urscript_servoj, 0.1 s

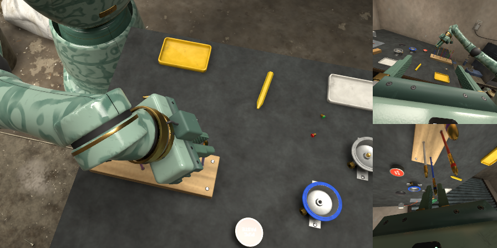R joints 117 21 -63 51 133 -107 -7, 735 -110 140, 16 56 -81, -96 27 -1, 14. L joints -48 72 101 141 141 -35 172, 455 259 241, 67 -74 -10, -74 -67 6, 110. Torso joints 105. Camera 861 -238 627, -32 24 -92, 60 80 0
servoj([2.0348, 0.3619, -1.0979, 0.8977, 2.3238, -1.8591, -0.1240]) # right
rq_move(223) # right
servoj([-0.8451, 1.2630, 1.7584, 2.4636, 2.4588, -0.6112, 3.0067]) # left
rq_move(0) # left
set_torso([0.105])

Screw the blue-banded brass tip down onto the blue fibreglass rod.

servoj([2.0340, 0.4636, -1.1673, 1.1625, 2.1394, -1.6651, 0.2159]) # right
rq_move(227) # right
